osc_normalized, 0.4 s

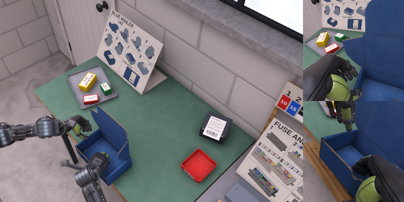R 437 46 868, -5 23 -97, 90 44 6, 75, tips 15 2 125, 21 92 126, 4 92 125, -13 93 122, -28 94 108. L 490 157 957, 29 -35 -89, -75 -66 1, 25, tips 15 -27 124, 22 -67 125, 4 -67 125, -12 -67 121, -28 -69 109. Base. Camera 236 -542 2012, 43 47 -77, 74 -67 0

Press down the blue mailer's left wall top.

[0.000, 0.002, 0.000, 0.000, 0.000, 0.000, -0.57, 0.000, 0.000, 0.000, 0.000, 0.000, 0.000, 0.000, 0.000, 0.000, 0.000, 0.000, 0.000, 0.000, 0.000, 0.000, -0.079, -0.110, 0.082, -0.430, -0.181, -0.529, 0.49, 0.000, 0.000, 0.000, -0.006, -0.001, 0.000, 0.000, 0.000, 0.000, 0.000, 0.000, 0.000, 0.000, 0.000, 0.000, 0.000, 0.000, 0.000]
